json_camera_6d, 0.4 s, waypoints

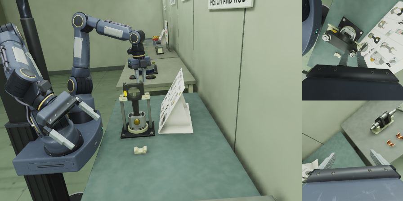R -200 87 648, 78 62 7, -43 61 -66, 110. L -54 -109 1166, 7 93 37, 86 -25 45, 26. Base. Camera 631, -8 -92 -37
{"right": {"position": [-0.200, 0.087, 0.648], "rotation": [0.449, -0.493, -0.745, -0.426, 0.614, -0.664], "gripper": 0.110}, "left": {"position": [-0.054, -0.109, 1.166], "rotation": [-0.505, -0.286, 0.815, 0.860, -0.247, 0.446], "gripper": 0.026}, "base": [0.000, 0.000, 0.000]}

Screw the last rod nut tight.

{"right": {"position": [-0.200, 0.088, 0.648], "rotation": [0.449, -0.493, -0.745, -0.426, 0.615, -0.664], "gripper": 0.110}, "left": {"position": [-0.053, -0.109, 1.166], "rotation": [-0.504, -0.286, 0.815, 0.860, -0.247, 0.446], "gripper": 0.000}, "base": [0.000, 0.000, 0.000]}
